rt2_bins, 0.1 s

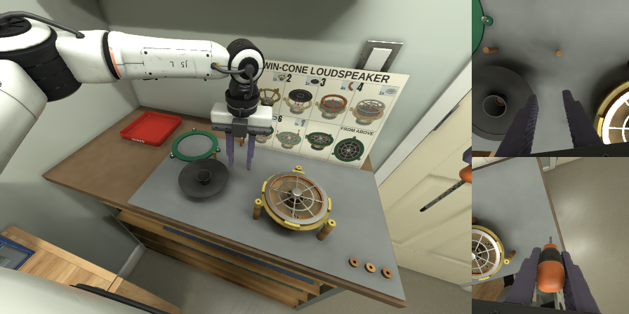R 416 -286 293, 0 -1 -100, -48 -88 0, 29. L 485 100 112, 0 1 -100, 12 -99 -1, 37. Base. Head 15 45. Camera 149 21 477, 68 18 -71, 26 -97 0

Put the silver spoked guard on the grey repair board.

0 128 128 128 128 128 128 217 121 108 131 127 129 122 175 128 128 128 128 128
